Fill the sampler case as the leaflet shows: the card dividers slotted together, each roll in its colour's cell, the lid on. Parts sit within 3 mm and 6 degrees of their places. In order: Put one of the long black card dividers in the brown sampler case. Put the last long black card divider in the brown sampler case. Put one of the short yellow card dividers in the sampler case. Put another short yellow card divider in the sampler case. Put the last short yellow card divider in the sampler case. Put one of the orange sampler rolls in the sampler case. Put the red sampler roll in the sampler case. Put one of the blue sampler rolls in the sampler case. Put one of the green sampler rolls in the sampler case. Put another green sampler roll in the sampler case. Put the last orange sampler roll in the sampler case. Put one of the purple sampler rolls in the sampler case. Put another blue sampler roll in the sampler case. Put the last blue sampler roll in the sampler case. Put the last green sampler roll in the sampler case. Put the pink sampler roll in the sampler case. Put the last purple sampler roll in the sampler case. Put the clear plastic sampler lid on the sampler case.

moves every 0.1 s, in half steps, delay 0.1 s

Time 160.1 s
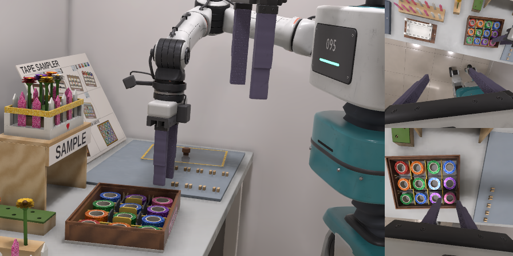C513 R491598557500600500533500594047e514512626 L522535471500600500486500599128e566482411

R509488604500538500492e559496585
R511490603500536500500e564496578
R511490603501536498500
R509492604503538499500
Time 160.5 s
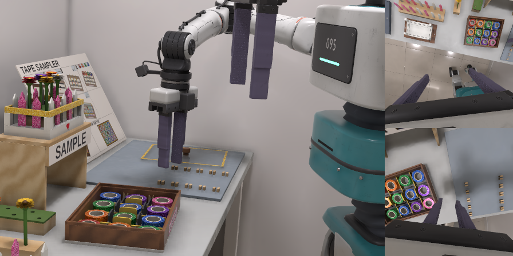C513 R493595579500600499558501581039e528512645 L523535471500600500486500599128e566481411

R509496604503538499500
R510498602503538499500
R510500602501538498500
R511502605500536500500
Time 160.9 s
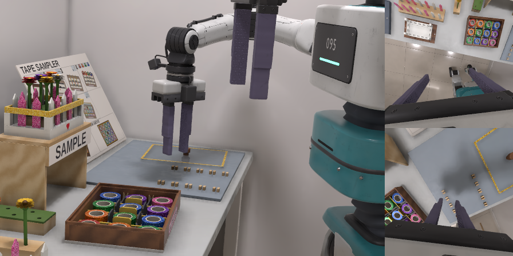C513 R495595602500600499579500561039e545517657 L522535471500600500486500599128e566481411

R511504605502536501500
R509506604503538499500
R509510604503538499500
R509512604502538501500
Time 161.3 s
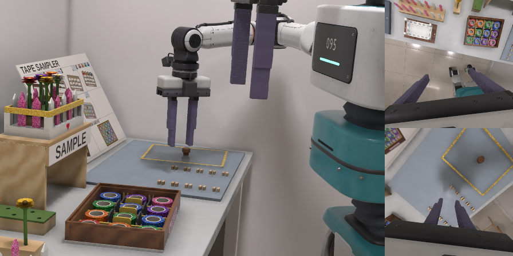C513 R497596625500600500593500536039e562522663 L522535471500600500486500599128e566481411

R509514604502536501500
R510514602502536501500
R510514602502538501500e540518503
R508514600501536498500e530518501
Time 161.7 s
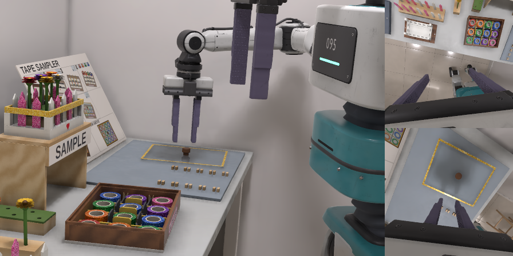C513 R500599648500600500600500509039e573526665 L522535471500600500486500599128e566482411

R509514594501534498500
R506512573502526501500
R505508549502518501500
R501502524
